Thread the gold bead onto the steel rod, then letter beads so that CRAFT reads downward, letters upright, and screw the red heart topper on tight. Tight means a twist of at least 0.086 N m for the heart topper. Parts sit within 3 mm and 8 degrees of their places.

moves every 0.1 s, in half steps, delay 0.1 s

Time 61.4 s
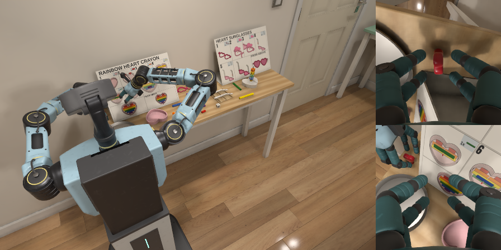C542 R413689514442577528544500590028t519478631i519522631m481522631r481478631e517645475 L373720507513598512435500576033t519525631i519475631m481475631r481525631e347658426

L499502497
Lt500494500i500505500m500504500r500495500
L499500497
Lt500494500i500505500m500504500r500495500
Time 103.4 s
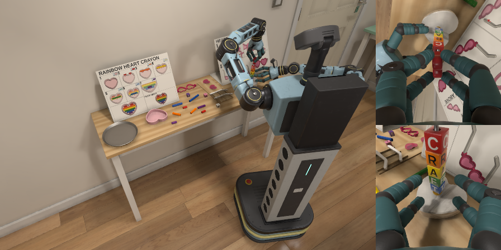C542 R605713596411537526528500596043t519470631i519530631m481530631r481470631e722685545 L598682598510598514419500559007t519510631i519487631m481487630r481511631e545635530

R494516498500500500500 L499498497
R499514497
R499514497
R498512499
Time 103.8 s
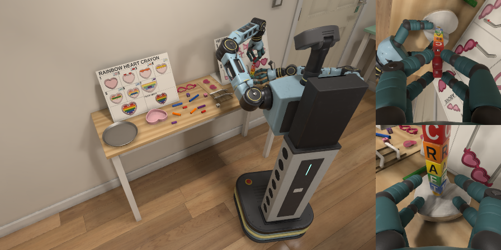C542 R604716596411537526528500596043t519470631i519530631m481530631r481470631e720686546 L598682597510598514419500559007t519510631i519487631m481487630r481511631e545635530

hold
hold
hold
hold
hold
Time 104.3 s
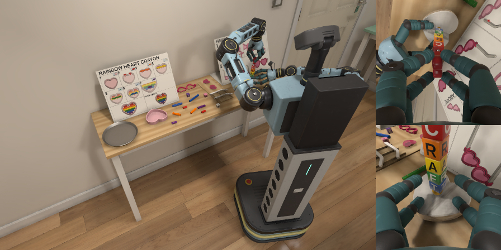C542 R604716597411537526528500596043t519470631i519530631m481529631r481470631e719687545 L598682597510598514419500559007t519510631i519487631m481487630r481511631e545635530

Rm500501501 L498500499
Rr500500501 L496500499
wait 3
Rm500502500
hold
L498504499500502500500
L499508497
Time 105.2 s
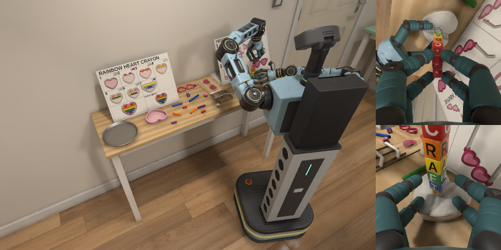C542 R604716597411537526528500596043t519470631i519530631m481530631r481470631e719687545 L598682597510598514419500559007t519510631i519487631m481487630r481511631e545635530

L499510497
L498510499
Rm500502500 L498508499
Rr500499500 L498508499
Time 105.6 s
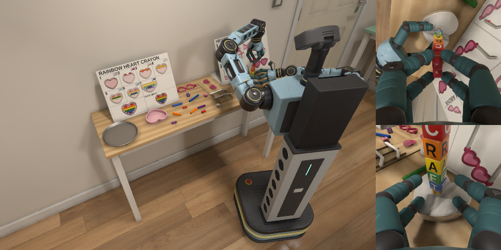C542 R604716596411537526528500596043t519470631i519530631m481530631r481470631e719687545 L598684597510598514420499560007t519510631i519487631m481487630r481511631e544636530

hold
L498504499500504500500
Rm500503501 L498500499500518500500t499489495i501519491m501517492r501482491
L498500499501534498500t499487494i501521490m501519491r501480490
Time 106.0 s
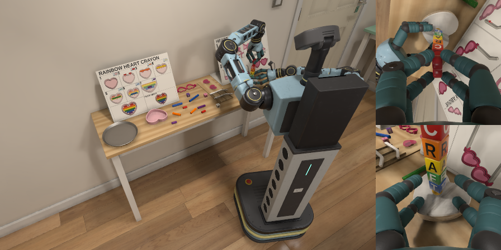C542 R604716597411537526528500596043t519470631i519530631m481529631r481470631e719687545 L598684597510598514421499561007t519510631i519487631m481487630r481512631e544636530

L497500501501544498500t499486493i501523488m501522489r501478488
L497500501501550498500t500488495i501521490m501519491r501480490e499508504
L497500501500552500500t500490495i501519491m501517492r501482491
L497500501502552501500t500490496i501517492m501516493r501483492
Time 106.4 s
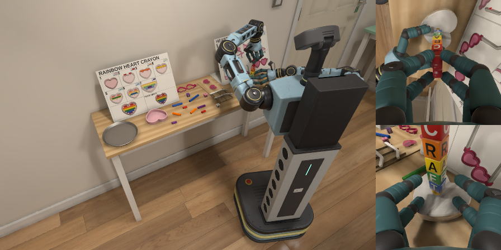C542 R604716597411537526528500596043t519470631i519530631m481529631r481470631e719687545 L598685598514598511438500578006t519510631i519487631m481487630r481511631e544638531

L497500501503552499500t499489495i501520491m501518491r501481491
L497500501501552498500t499489496i501518492m501517492r501482492
Rm500504501 L497500501500552500500t499490496i501517492m501516493r501483492
L499500502500552500500t500489495i501519491m501518491r501481490
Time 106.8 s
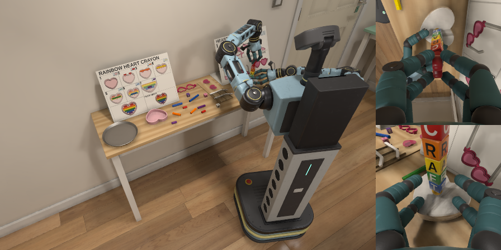C542 R604716597411537527528500596043t519470631i519530631m481529631r481470631e719687545 L598685598516598507464499593007t518510631i519487631m481487630r481512631e544640532

L499500502500552500500t500490496i501517493m501516493r501483492
Rm500504500 L499500502501550498500t500488495i501519491m501518491r501481490
L498500499501550498500t499487494i501522489m501521490r501479489
L498500499501548498500t499489495i501520491m501518491r501481491
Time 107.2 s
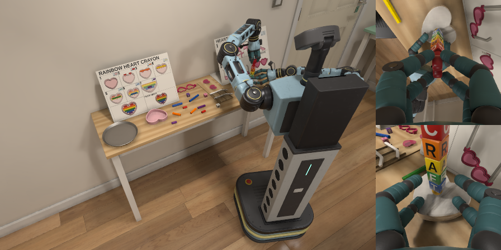C542 R604716597411537527529500596043t519470631i519530631m481529631r481470631e719687546 L598685598518598502493499600007t519510631i519487631m481487630r481511631e546642534

L498500499500536500500t499490496i501517493m501516493r501483492
Rm500505501 Lt500489495i501519491m501518491r501481490
L498500499t500490496i501517493m501516493r501483492
Lt500489495i501519491m501518491r501481490
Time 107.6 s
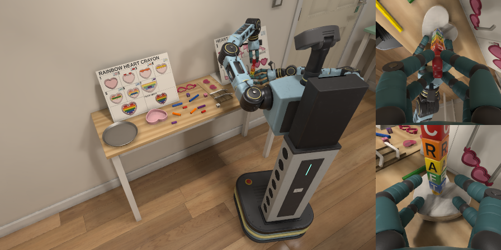C542 R604716597411537526528500596043t519470631i519530631m481530631r481470631e719687545 L598685598518598499512499599007t519510631i519487631m481487630r481512631e548643535

Lt499487495i501521490m501520490r501478489
Lt499490496i501517493m501516493r501483492
Li501517493m501516493r501483492
Li501517493m501516493r501483492
Lt500495498i501509497m501508497r501491497
Lt501500500i500500499m500501500r500499500
Lt500502500i500498500m500498500r500502500
Lt500504500i500496500m500496500r500504500
Rr500499500 Lt499512500i500490500m500489500r500510500
Lt500525499i500478499m500477500r500522499
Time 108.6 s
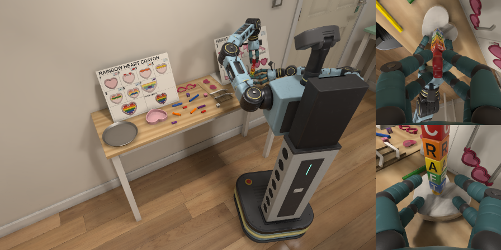C542 R604716596411537526528500596043t519470631i519530631m481530631r481470631e719687545 L598685598518598499512499599014t519514631i519484631m481484631r481515631e548643535

Rm500505501 Lt500523500i500479500r500522500
Lt500514500i500486500m500487500
Lr500507500
Rm500506500 Lt500501500m500498500
